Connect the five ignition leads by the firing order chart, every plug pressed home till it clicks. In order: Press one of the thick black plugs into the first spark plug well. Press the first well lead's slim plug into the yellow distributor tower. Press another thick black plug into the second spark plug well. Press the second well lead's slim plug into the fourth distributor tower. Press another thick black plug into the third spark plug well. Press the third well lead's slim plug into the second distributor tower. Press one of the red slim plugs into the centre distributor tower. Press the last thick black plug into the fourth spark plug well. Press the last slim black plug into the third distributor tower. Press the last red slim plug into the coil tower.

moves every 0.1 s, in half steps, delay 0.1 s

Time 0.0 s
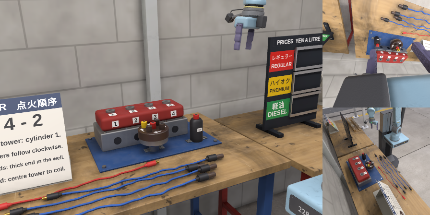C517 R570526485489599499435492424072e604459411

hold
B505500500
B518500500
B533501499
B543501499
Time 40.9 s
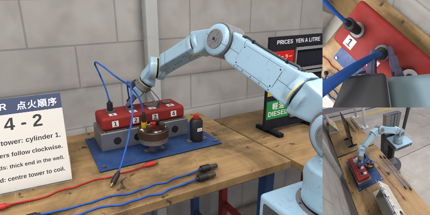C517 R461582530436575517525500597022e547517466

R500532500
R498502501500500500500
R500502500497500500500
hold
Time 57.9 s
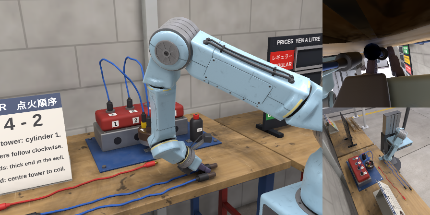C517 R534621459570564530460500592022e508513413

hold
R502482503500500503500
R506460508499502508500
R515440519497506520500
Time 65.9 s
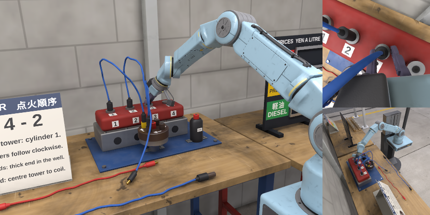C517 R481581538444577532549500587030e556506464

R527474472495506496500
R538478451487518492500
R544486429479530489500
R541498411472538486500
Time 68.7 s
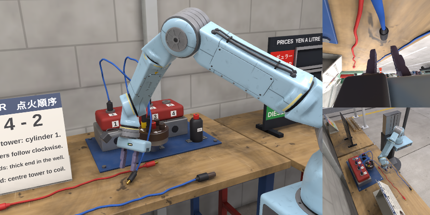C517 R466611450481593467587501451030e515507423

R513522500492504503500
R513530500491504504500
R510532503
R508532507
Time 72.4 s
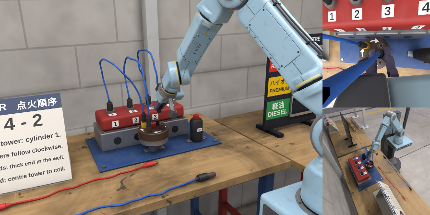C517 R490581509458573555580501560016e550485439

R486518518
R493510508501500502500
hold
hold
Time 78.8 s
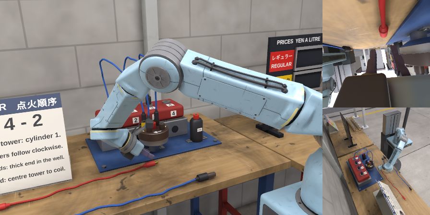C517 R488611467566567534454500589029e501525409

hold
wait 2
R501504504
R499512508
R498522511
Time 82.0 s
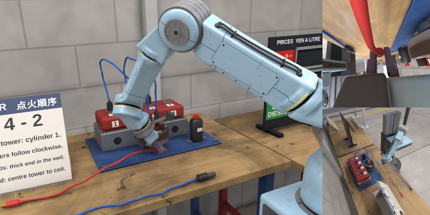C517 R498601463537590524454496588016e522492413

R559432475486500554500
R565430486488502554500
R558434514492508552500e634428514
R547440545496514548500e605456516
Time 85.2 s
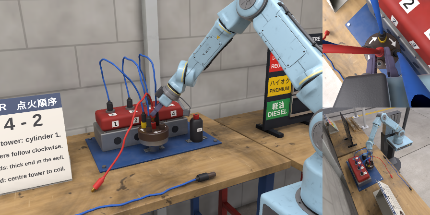C517 R488584500434575506509500600016e568492458

hold
hold
hold
hold
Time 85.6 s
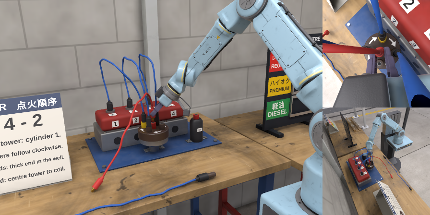C517 R488584500434575506509500600016e568492458

hold
hold
hold
hold
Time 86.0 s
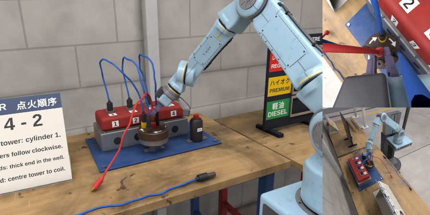C517 R488584500434575506509500600016e568492458

hold
hold
hold
hold
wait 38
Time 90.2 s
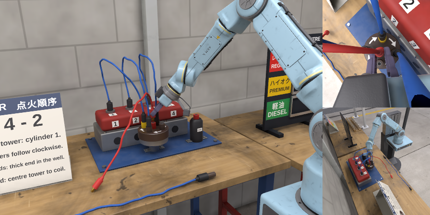C517 R488584500434575506509500600016e568492458

hold
hold
hold
hold
hold
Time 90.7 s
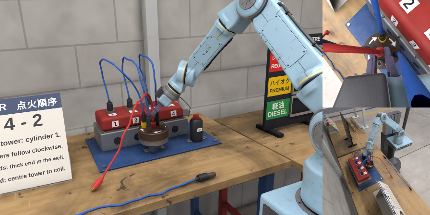C517 R488584500434575506509500600016e568492458

hold
hold
hold
hold
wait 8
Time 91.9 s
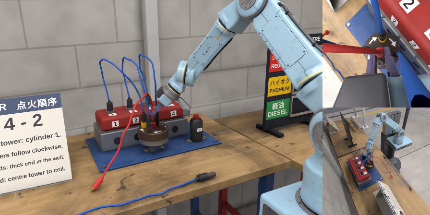C517 R488584500434575506509500600016e568492458

hold
hold
hold
hold
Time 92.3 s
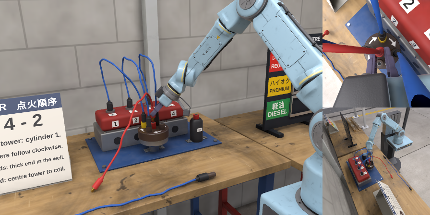C517 R488584500434575506509500600016e568492458

hold
hold
hold
hold
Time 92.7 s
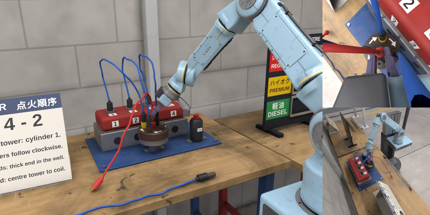C517 R488584500434575506509500600016e568492458

hold
hold
hold
hold
hold
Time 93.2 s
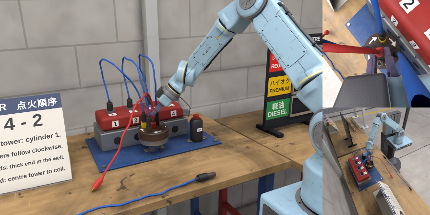C517 R488584500434575506509500600016e568492458

hold
hold
hold
hold
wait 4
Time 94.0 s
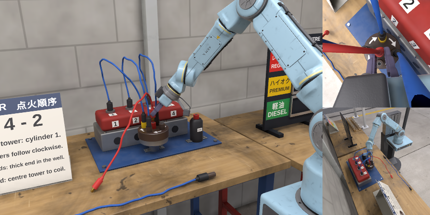C517 R488584500434575506509500600016e568492458

hold
hold
hold
hold
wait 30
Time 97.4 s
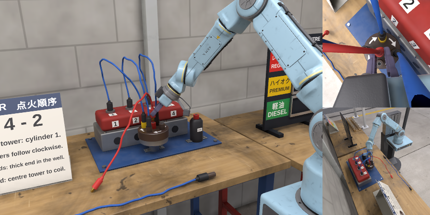C517 R488584500434575506509500600016e568492458

R498502501500500503500
R496504501499500506500
R497508500499500506500
R500510500
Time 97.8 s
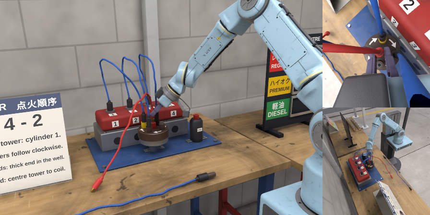C517 R487585500432573506509500600016e570493460

R500510500
R500508500
R500510500
R500510500
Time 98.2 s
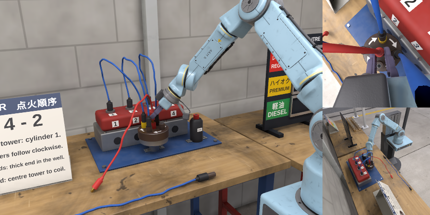C517 R487587500431573506509500600016e571495461

R498512501
R498514501
R498514501
R498514501
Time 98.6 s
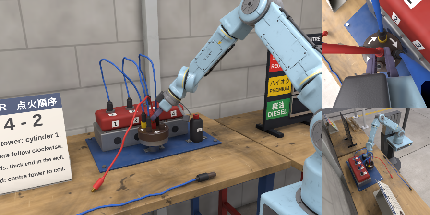C517 R487588500431572506509500600016e571496463

R498518501
R498520501
R498524501
R498524501
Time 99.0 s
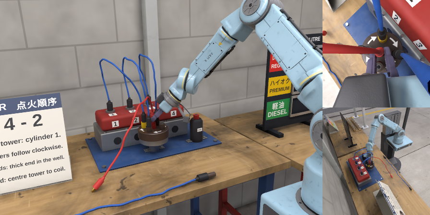C517 R487589500431572506509500600016e572497464

R498524501
R498502501500500500500
R498502501499500498500
hold
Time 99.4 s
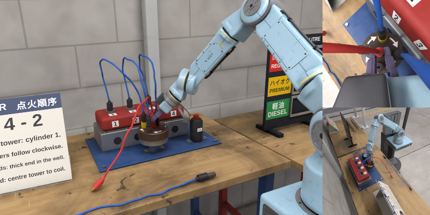C517 R487589500431572506509500600016e572497464

hold
hold
hold
R498502501500500500510
R500502500499502498504
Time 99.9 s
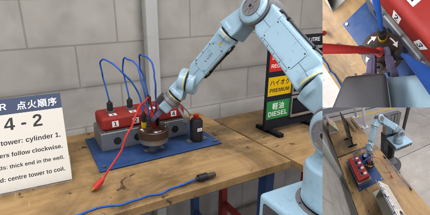C517 R487589500431572506509500600016e572497464

hold
R500500503500500500500
hold
R506494501
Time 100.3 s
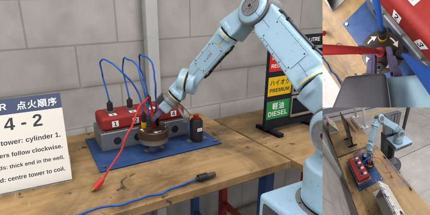C517 R487590500431573506509500600020e571497463

R512488499
R523476497
R531468494
R534466492499498496500
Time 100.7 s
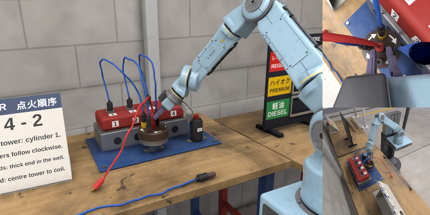C517 R491585500431572506509500600020e575493461

R536470491502496489503
R534480482503494475500
R536488475505492461505
R534492469505488454500
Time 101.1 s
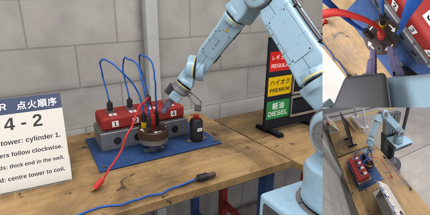C517 R499580496445583506505496600026e568483448

R534498469504488449500
R537506462506486445504
R538512448508484444500
R545522430508484441503e437492430
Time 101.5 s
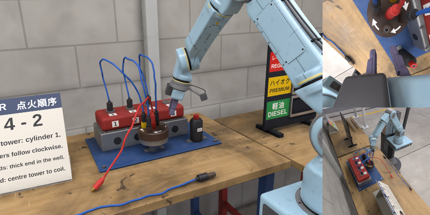C517 R508581487480598506492492599030e553479433

R546536412510486440500e446496438
R545548403510486440503e446504446
R543552405511486442500e432516444
R539550410509486443500e418530435
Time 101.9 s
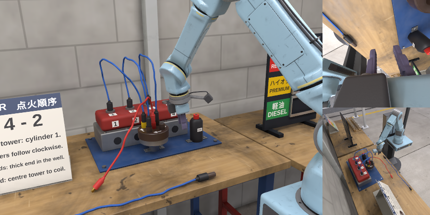C517 R518590468522597514478491597035e541479420

R538550408510486440500
R538550411511486442500
R535548418510486444500
R531548431508488454500
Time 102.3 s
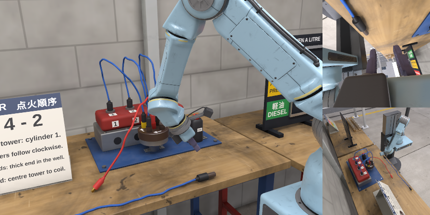C517 R527600449558578525465496594035e522490404

R523548445505492464500
R515544463503496475500
R507534482503498488500
R504524495
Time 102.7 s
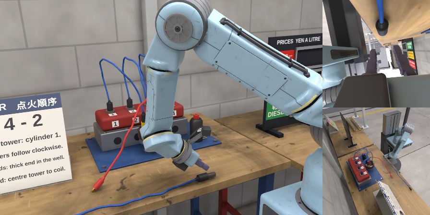C517 R531610441570564530461499592035e511502397

hold
hold
hold
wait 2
R500506503
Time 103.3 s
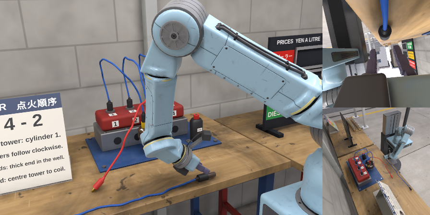C517 R531611441570564530461499592035e510503397

R500514507
R500522510499498498500
R501530512
R502534509
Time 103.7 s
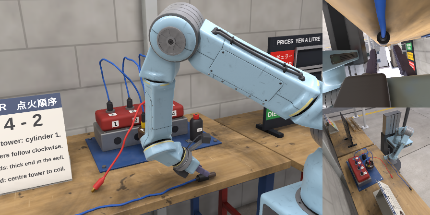C517 R531616443571564530460500592035e507508399

R501530504
R498522501
R498512501
R498506504
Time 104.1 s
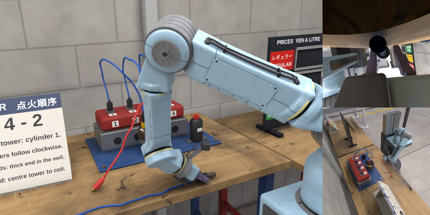C517 R531620444571564530460500592035e505512400

R498502507
hold
hold
hold
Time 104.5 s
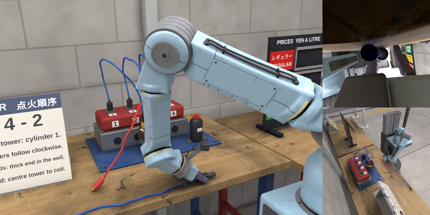C517 R530621444571564530460500592035e505512400

R501500502500500500464
hold
hold
R500500500
